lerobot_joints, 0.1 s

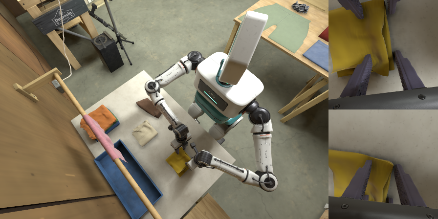R joints 85 8 -96 95 78 -74 0, 416 78 19, 11 17 -98, -99 2 -11, 47. L joints 63 52 -71 118 74 -84 -30, 418 174 19, 10 -17 -98, -99 2 -10, 47. Torso joints 293. Base. Camera 611 214 1152, -24 -35 -91, -78 62 -4
{"right_j1.pos": 84.9, "right_j2.pos": 7.8, "right_j3.pos": -96.2, "right_j4.pos": 95.3, "right_j5.pos": 78.1, "right_j6.pos": -73.6, "right_j7.pos": 0.0, "right_grip.pos": 37, "left_j1.pos": 63.1, "left_j2.pos": 52.1, "left_j3.pos": -70.6, "left_j4.pos": 117.9, "left_j5.pos": 74.1, "left_j6.pos": -84.1, "left_j7.pos": -29.5, "left_grip.pos": 37, "t1.pos": 292.8, "forward.pos": 0.0, "left.pos": 0.0, "turn_left.pos": 0.0}

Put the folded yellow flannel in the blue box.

{"right_j1.pos": 84.6, "right_j2.pos": 7.7, "right_j3.pos": -96.4, "right_j4.pos": 95.1, "right_j5.pos": 77.8, "right_j6.pos": -73.4, "right_j7.pos": 0.0, "right_grip.pos": 37, "left_j1.pos": 62.9, "left_j2.pos": 52.0, "left_j3.pos": -70.7, "left_j4.pos": 117.6, "left_j5.pos": 73.9, "left_j6.pos": -83.9, "left_j7.pos": -29.7, "left_grip.pos": 37, "t1.pos": 292.8, "forward.pos": 0.0, "left.pos": 0.0, "turn_left.pos": 0.0}
